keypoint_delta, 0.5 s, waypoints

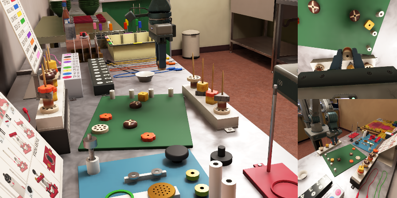R 24 264 1024, 0 100 -1, -21 1 98, 24. Base. Camera 422, -2 35 94, 100 5 0

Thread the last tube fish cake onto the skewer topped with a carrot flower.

R608460459500501506502501497 B500500500
